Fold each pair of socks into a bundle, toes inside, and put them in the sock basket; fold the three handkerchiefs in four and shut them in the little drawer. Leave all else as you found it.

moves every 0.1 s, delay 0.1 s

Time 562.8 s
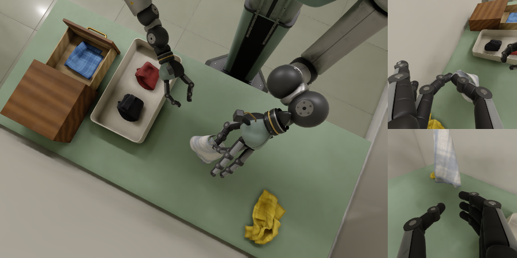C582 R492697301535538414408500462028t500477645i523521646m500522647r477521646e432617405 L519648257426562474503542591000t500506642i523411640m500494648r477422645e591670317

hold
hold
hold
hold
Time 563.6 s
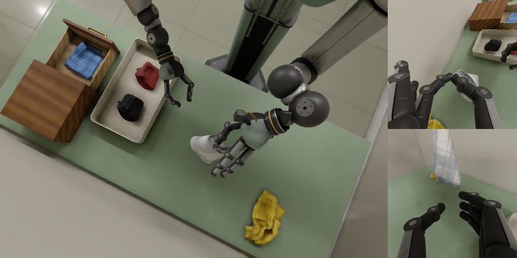C582 R492697301535538414408500462028t500477645i523521646m500522647r477521646e432617405 L519648257426562474503542591000t500506642i523411640m500494648r477422645e591670317

hold
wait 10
R503499500500501500500 L502499500500498501500
R505499499500502500500 L504499499500495501500e498502507
R508499498500503500500 L505499499500492501500e500503511
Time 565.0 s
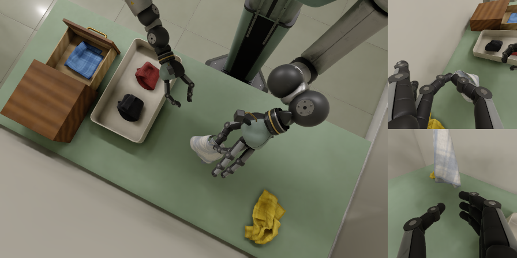C582 R492697301535538414407500463028t500477645i523521646m500522647r477521646e432617404 L519648257426561472500542591000t500506642i523411640m500494648r477422645e591670317

R509499497500504500500 L506499498500490501500e502504512
R510498496500504500500 L507499497499489501500e506505510
R511498496500504500500 L507500497499488501500e514505501
R512498495500505500500 L507499497499488501500e521503490
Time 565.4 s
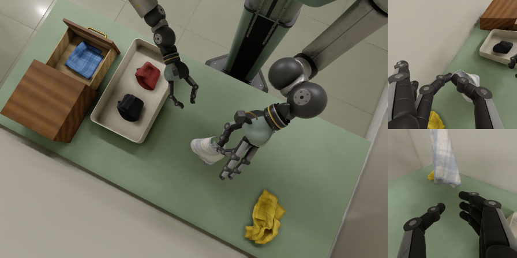C582 R495697300530538412405500468028t500477645i523521646m500522647r477521646e433620402 L521648255431560461486542590000t500506642i523411640m500494648r477422645e593672322

R513499495500505501500 L507499496499488501500e528501479
R513500495500505501500 L506499496499488501500e534497469
R512499495500505500500 L506498496500488501500e539490458
R513499495500504500500 L506498497500488501500
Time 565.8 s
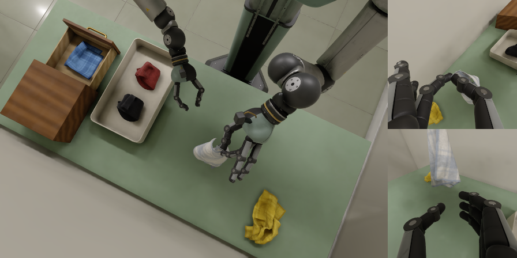C582 R500697297523538410403500475028t500477645i523521646m500522647r477521646e434625399 L524648253438559448470543585000t500506642i523411640m500494648r477422645e606672312

R513499495500504500500e506512487 L506498498499488501500
R513499495499505500500e507513486 L506498498499488502500
R513499495499505500500 L505498497500489502500
R513499495500505500500 L505499498501488501500
